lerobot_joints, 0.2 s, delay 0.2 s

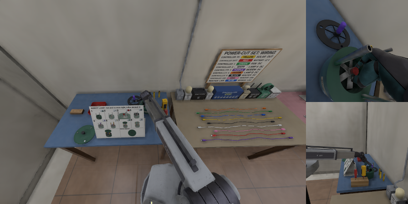R joints -39 80 183 -20 -52 20, 649 425 86, -3 -20 -98, 91 39 -10, 3, tips 16 30 122, 16 65 123, 7 32 70, -8 28 65, -16 31 56. Torso joints 717. Base. Camera 28 192 893, 62 17 -77, 27 -96 0
{"j1.pos": -38.6, "j2.pos": 79.5, "j3.pos": 182.6, "j4.pos": -19.6, "j5.pos": -52.4, "j6.pos": 19.9, "grip.pos": 3, "thumb_x.pos": 15.6, "thumb_y.pos": 30.4, "thumb_z.pos": 122.2, "index_x.pos": 15.6, "index_y.pos": 64.6, "index_z.pos": 122.6, "middle_x.pos": 6.7, "middle_y.pos": 32.1, "middle_z.pos": 69.7, "ring_x.pos": -8.1, "ring_y.pos": 28.3, "ring_z.pos": 65.4, "little_x.pos": -16.3, "little_y.pos": 30.6, "little_z.pos": 56.4, "t1.pos": 716.7, "forward.pos": 0.0, "left.pos": 0.0, "turn_left.pos": 0.0}

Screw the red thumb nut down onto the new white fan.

{"j1.pos": -38.6, "j2.pos": 79.5, "j3.pos": 183.3, "j4.pos": -20.0, "j5.pos": -52.6, "j6.pos": 20.1, "grip.pos": 8, "thumb_x.pos": 16.2, "thumb_y.pos": 26.8, "thumb_z.pos": 122.5, "index_x.pos": 15.6, "index_y.pos": 67.9, "index_z.pos": 122.7, "middle_x.pos": 6.6, "middle_y.pos": 32.0, "middle_z.pos": 69.4, "ring_x.pos": -8.1, "ring_y.pos": 28.8, "ring_z.pos": 64.9, "little_x.pos": -17.0, "little_y.pos": 30.7, "little_z.pos": 56.2, "t1.pos": 716.7, "forward.pos": 0.0, "left.pos": 0.0, "turn_left.pos": 0.0}
